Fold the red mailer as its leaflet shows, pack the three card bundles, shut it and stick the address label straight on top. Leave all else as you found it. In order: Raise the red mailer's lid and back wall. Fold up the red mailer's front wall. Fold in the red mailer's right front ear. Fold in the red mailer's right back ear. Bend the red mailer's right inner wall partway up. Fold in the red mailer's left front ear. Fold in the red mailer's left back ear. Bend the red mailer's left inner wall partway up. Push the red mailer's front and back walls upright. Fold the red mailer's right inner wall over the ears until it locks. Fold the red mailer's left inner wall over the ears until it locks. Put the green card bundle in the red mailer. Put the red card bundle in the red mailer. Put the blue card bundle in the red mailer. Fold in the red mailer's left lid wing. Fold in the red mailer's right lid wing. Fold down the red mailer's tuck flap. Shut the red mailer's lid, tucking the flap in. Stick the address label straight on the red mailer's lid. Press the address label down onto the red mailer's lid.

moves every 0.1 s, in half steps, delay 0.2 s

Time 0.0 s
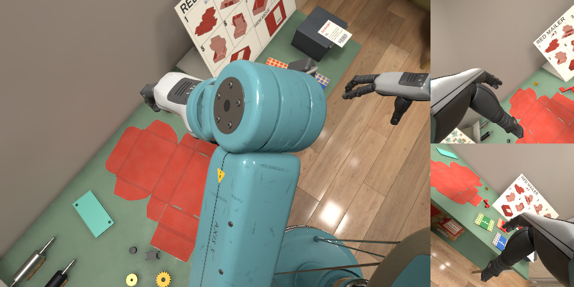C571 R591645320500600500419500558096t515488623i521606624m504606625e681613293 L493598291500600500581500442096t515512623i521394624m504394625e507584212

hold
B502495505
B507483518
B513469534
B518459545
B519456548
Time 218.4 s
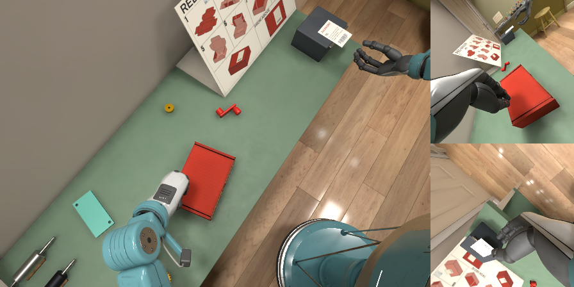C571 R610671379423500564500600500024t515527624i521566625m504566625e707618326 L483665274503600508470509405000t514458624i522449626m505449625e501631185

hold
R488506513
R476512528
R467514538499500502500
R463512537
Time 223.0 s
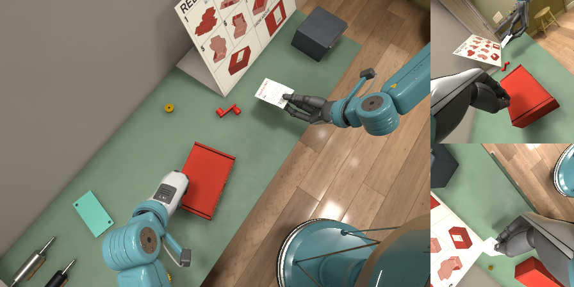C571 R548664333415517550515599492000t515540624i521549625m504552625e637609346 L483665274502600508470509405000t514458624i521449625m505449625e501631185

R431504428495492494500
R431504428495494494500
R431504426495494494500
R431504426497492495500e424498442
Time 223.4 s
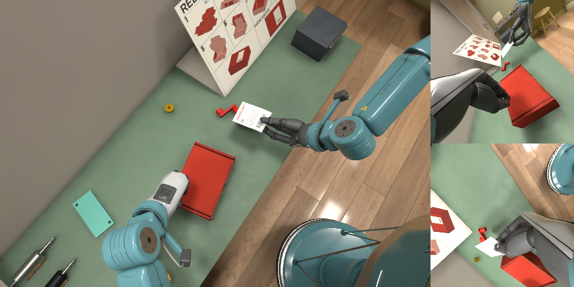C571 R533665317414522546520598491000t515540624i521550625m504552625e618610339 L483665274502600508470509405000t514458624i521449625m505449625e501631185

R431502428497492495500
R431502428497494495500
R432504428495494494500 Li500502499
R442504438495494494500
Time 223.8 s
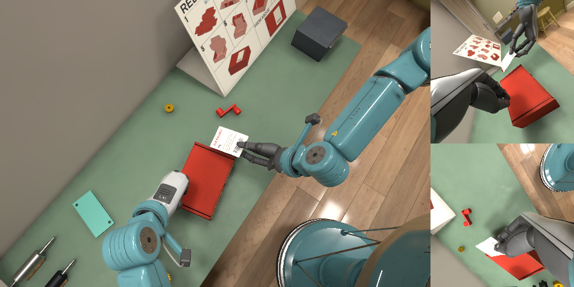C571 R518666301413526541524596490000t515540624i521550625m504552625e601610327 L483664274502600508470509405000t514458624i521449625m505449625e501630185

R456502453
R474500471498496499500e481516473
R489500488
hold
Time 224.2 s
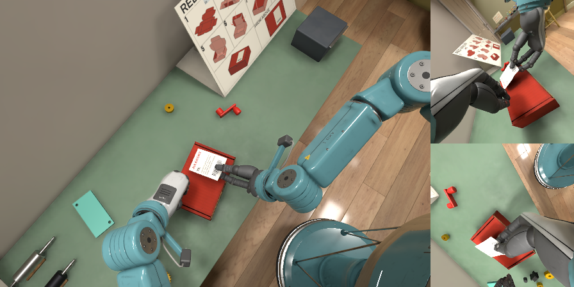C571 R506667288413531538528595488000t515540624i521550625m504552625e591612314 L483665274502600508470509405000t514458624i522449625m505449625e501630185

R499500502
hold
R499502502497500497500 L505502512
R497504501489502494500e505522506 L513502533497502501500
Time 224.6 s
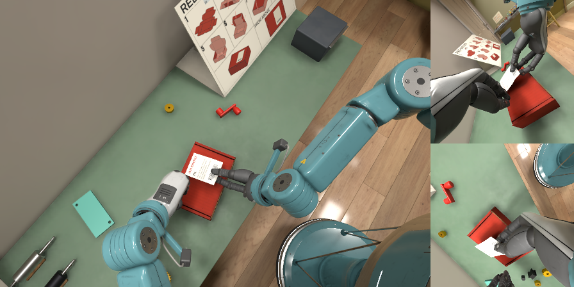C571 R504667286412531536528595488000t515540624i521550625m504552625e590614313 L483665274502600508470509405000t514458624i522449625m505449625e501630185

R495508503484502491500e506538506 L522506562496506501500
R496516507480502490500e507542504 L532512586493508502500
R496518505484500491500e504534501 L532522579493506502500
R499516502492500493500 L523534547497504503500
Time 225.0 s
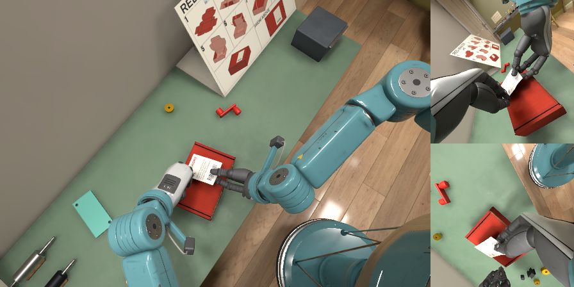C571 R504669286414537535532593482000t515540624i521550625m504552625e590618314 L485665280502600507468507406000t514458624i522449625m505449625e502630192

R499512497 L509542518
Rt503514495i499491496m500493496 L503536503
L502532501
L501534498500500500500
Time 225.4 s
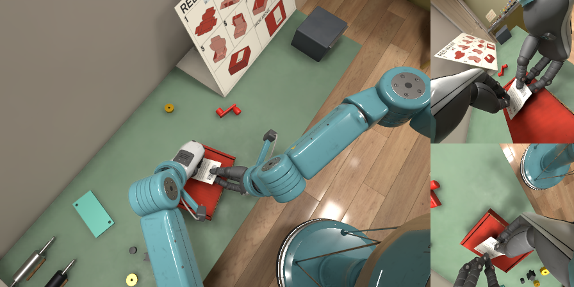C571 R503672287416544532537589474000t515540624i521550625m504552625e591623314 L490672292501600503465503407000t514458624i522449625m505449625e505632203

L500528500
L501524498t501494498i499506498m500501499
Lt502484494i498512496m500504498
Lt503475489i497518492m500507496
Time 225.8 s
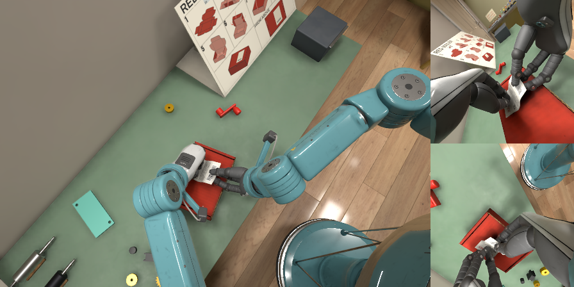C571 R503672287416544532537590475000t515540624i521550625m503552624e591623313 L490676292501600504465504407000t515458623i522448625m505448625e505634203

L498524499
Li498516492
hold
Lt505480490
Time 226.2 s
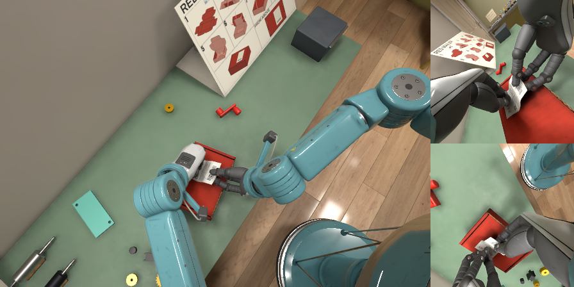C571 R503672287416544532537590475000t515540624i521550625m503552624e591623313 L490676292501600505465505407000t513454623i523452625m504450624e505634203

R499500502t501511497i499493498m501496498
R499496502t500504499i500498499m500499499
R502492501t500499500i500501500m500501500
R504490499t500499500i500501500m500501500
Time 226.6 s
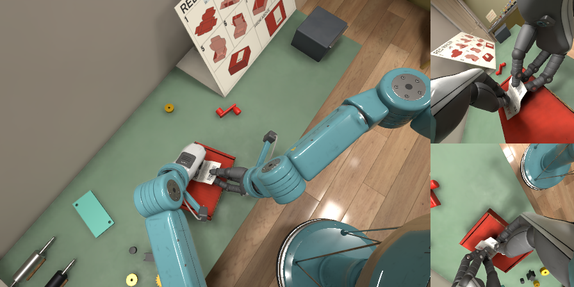C571 R503672287416544532537590475000t515540624i521550625m503552624e591623313 L491676292501600505465505407000t512453622i520452624m504449624e505634203

R509490499t500498500i500501500m500501500
R497504501t500497500i500500499m500501499 L497502501500500500500
Rt500494500i500504499m500503499
Ri500512500m501506500 L499502502
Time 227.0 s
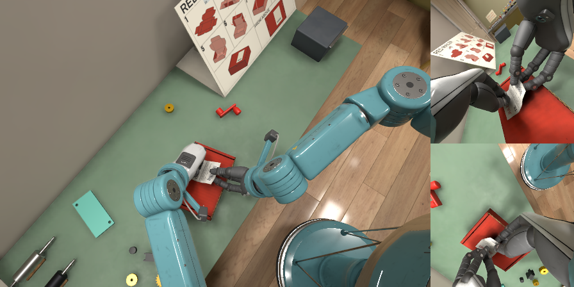C571 R504671287416543532537590475001t515539624i521554626m503555625e591622314 L491676292502600505464505407000t512453622i520452624m504449624e505634203

Ri500511499
Ri500509499
R500500500t501499500i500503499m501501500
Ri500498501
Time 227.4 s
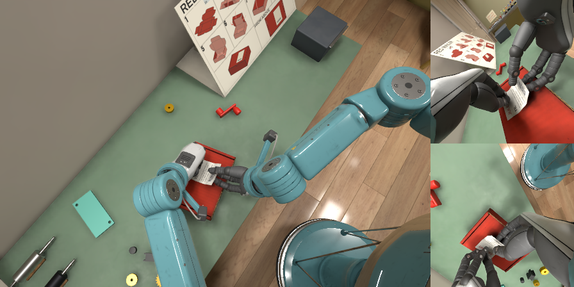C571 R503671287416544532537590475013t514533624i521561625m503561625e591623314 L490676293501600505464505407000t512453622i520452624m504449624e505634204

L500504500t505485494i499512495m501506498
L500512500t504493497i501506498m500502500
Ri500498500 L500518500t503501500i502501500m500499501
L501520498t504497498i502503499m500501500
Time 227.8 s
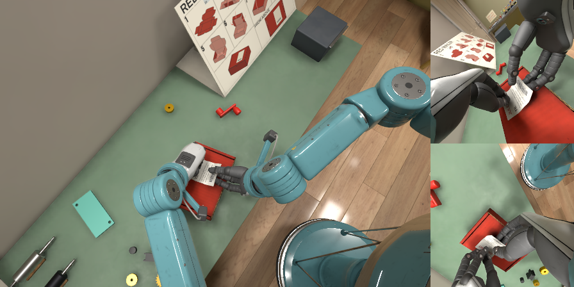C571 R503671287416544532537590475014t515533624i521563625m504562625e591623314 L490676293501600505464505407000t512453622i520451625m504448624e505634204

L501520498t504487494i499509495m500503498
R503500499m500499501 Lt505479490i498514493m501506497
R507496498
R509494497 Li498513493m501506497
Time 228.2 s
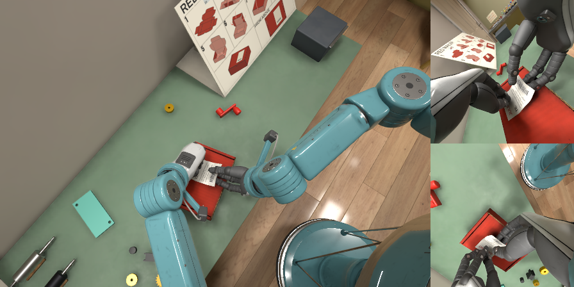C571 R503671287416543532537590475014t515532624i521561625m504562625e591623314 L490676293501600506465506407000t513455622i522452625m504449624e506634204

R510496495m500498499 Lm501507497
Rm500497498
R506498495m500496497 Li500512494
Rm500496497
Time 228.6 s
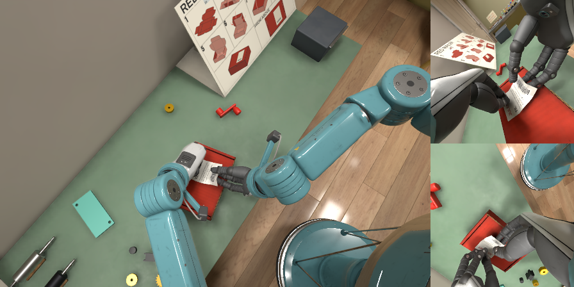C571 R505671287416543533536590475015t515532624i521561625m504564628e592622315 L491676293501600506464506407000t511453621i519454623m503448624e506635203

Rm500495496
hold
Rm500498498 L497520495
R500502500m500501501
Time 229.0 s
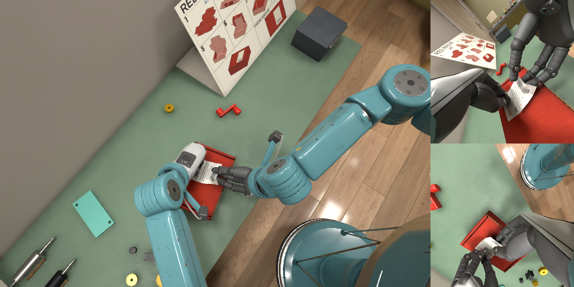C571 R505671287416543533536590475014t515532624i521561625m504562626e592622315 L491676293501600506464506407000t512452621i521455623m504449623e506635204

R500502500m500502502 Lt505482492
R502502501
hold
R500502500
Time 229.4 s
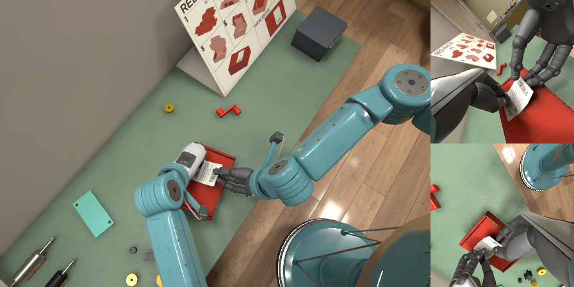C571 R506670286416543532537590475013t515532624i521561625m504560625e592622315 L491676293501600506464506407000t512452621i521455623m504449623e506635204

hold
hold
hold
hold
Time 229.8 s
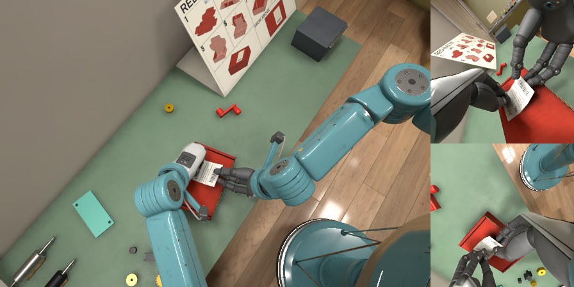C571 R507670286416543532537590475013t515532624i521561625m504561625e592622315 L491676293501600506464506407000t512451622i521454623m504448624e506635203

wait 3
R512494495
R525486493
R535480496
R537478501 L499522497
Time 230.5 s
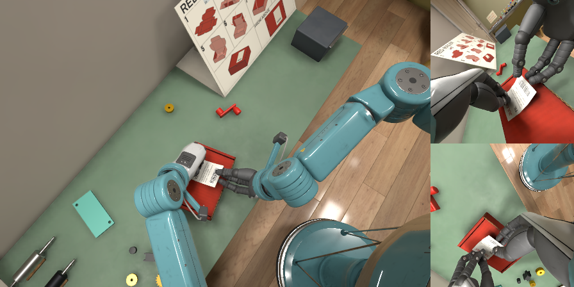C571 R509669285416543532537590475013t515532624i521561625m504561625e592622316 L491676293501600506464506407000t512451622i521454623m504448624e506635203

R533478517
R526480531 L499518496
R521482540 L499502496
R520482542 L499484496
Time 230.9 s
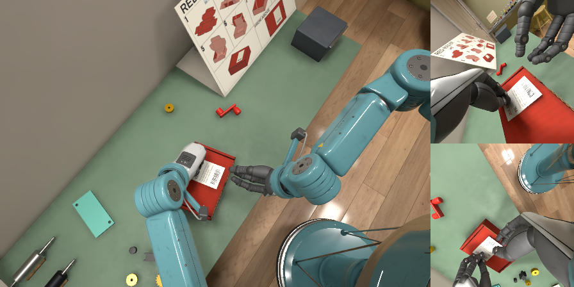C571 R516664287416543532536590475013t515532624i521561625m504561625e596620321 L491676293501600506465506407000t512451622i521454623m504448624e506635204

R521480540 L507476492
R523480541 L518476491
R520484536 L526492485498500499500
R516488530 L531506482496498501500
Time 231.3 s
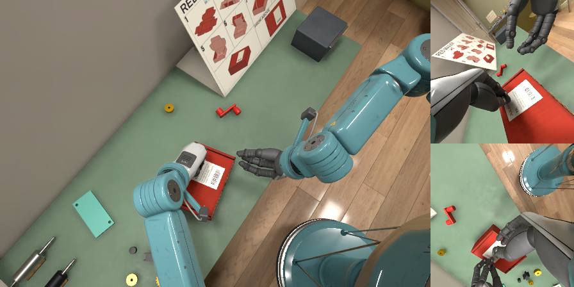C571 R521660295416543532537590475013t515532624i521561625m504561625e603617328 L492673292501600505464505407000t512451621i522454624m504448625e505634203

R509494518 L521516486
L511520493
L503524499t505489495i498508496m501506497
L500524500t503497498i500502499m500503499
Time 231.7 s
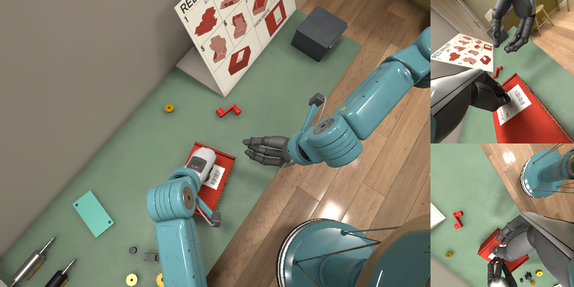C571 R524658300416543532537590475013t515532624i521561625m504561625e608616332 L497674289501600503465503406000t512451621i522454624m504448625e504635198

L500516500t502504501i501498502m500500501
L500512500t502504501
R497502501 L498498499i501498502m500498502
L501484498t501502500
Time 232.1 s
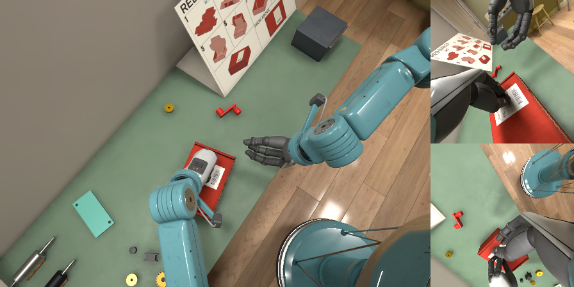C571 R524658300416543532537590475013t515532624i521561625m504561625e608616332 L497676289501600504465504406000t512454622i522453624m504449624e504636198

L508476496m499498501
L517478493t500503500i501499500e493488487
L526492489i501498501e495494482
L529504488
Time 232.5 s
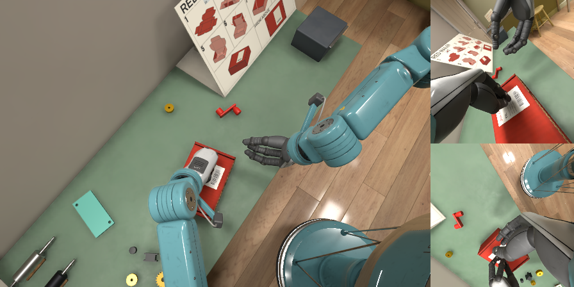C571 R524658301416544532537589475013t515532624i521561625m504561625e608616332 L498673288501600503465503406000t512455622i523453625m503446626e504635197

L522516490
L510522495
L503524499m501501500
L500522500m501501499
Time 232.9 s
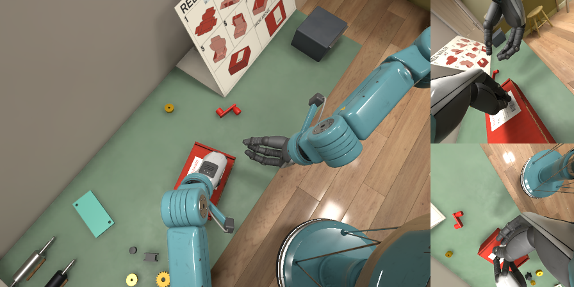C571 R524658301416544532537590475013t515532624i521561625m504561625e608616332 L503674286501600503465503406000t511456621i523452625m503446626e503635194

L500516500
L501512498t501500500
L501498498m500500501
L501484498
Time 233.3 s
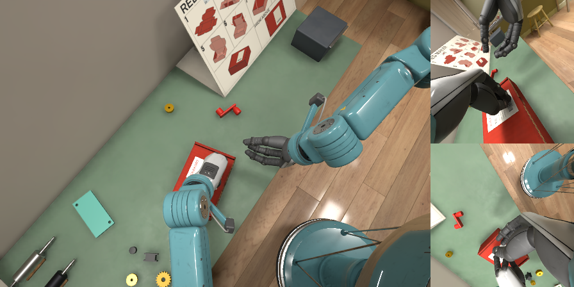C571 R524658301416544532537590475013t515532624i521561625m504561625e608616332 L503677287501600504465504406000t512457622i523452625m503448624e504637193

L500482500i500499500m500501500
L500490500i499499500
hold
hold
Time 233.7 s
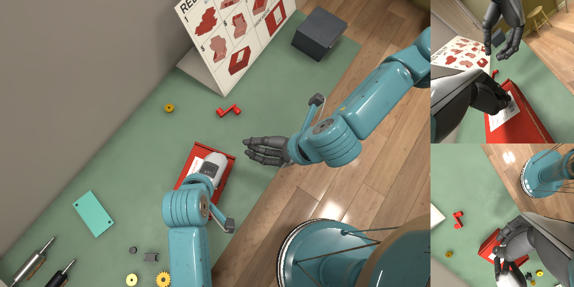C571 R524658301416544532537589475013t515532624i521561625m504561625e608616332 L503674286501600503465503406000t512457622i523452625m503447625e503636193

Lm501502500
Li501498501
R502500501
Lm500501499
hold
Lt501499500
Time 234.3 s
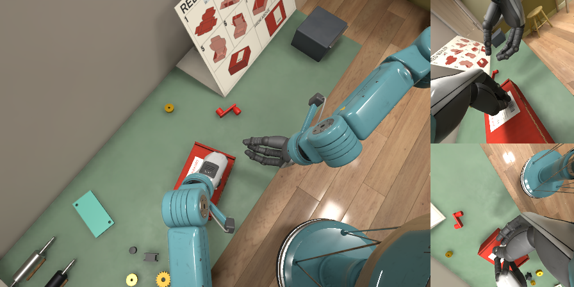C571 R524658301416544532537589475013t515532624i521561625m504561625e608616332 L503674286501600503465503406000t512457622i523452625m504448626e503636194

R500500500
R502498501t500497500i500503500m500503500
R508490509t500492500i500508500m500509500 L494496505t501504501i500495501m500497500
R513482519t500487500i500514500m500514500 L486492510t501512502i500487502m500491500
R515478526t500483500i500517500m500516500 L472490514t501517502i501481502m500486501
R517476526t500482500i500518500m500517500 L459494516t501515501i500483501m500487500
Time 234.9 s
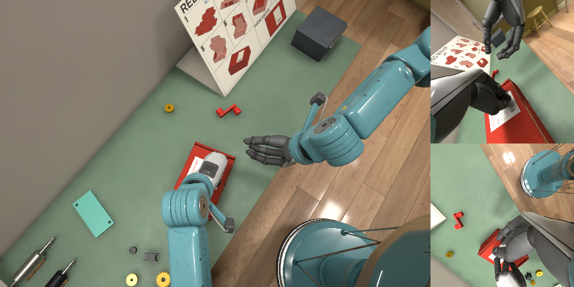C571 R524657301416544532537589475019t515530624i521564625m504564625e609616333 L502674286501600503465503406000t512457622i523451625m504447625e503635194

R517474526t500481500i500518500m500518500 L454498519i499490499
R518474529t500481500i500518500m500519500 L454502519i499494498
R517476526t500484500i500515500m500519500 L466506514t501501500i499498499
R514480521t500484498i500515498m500516499 L479508508
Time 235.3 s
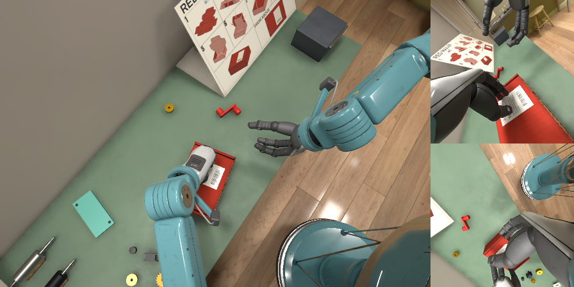C571 R528652307416544532537589475060t515510625i521585626m504584626e613613336 L495673290501600503465503406026t513474624i523434627m504433625e504634200

R509488511 L491512503
R503496503 L497516501
Ri500502500 L499520502t501500501
L500520500
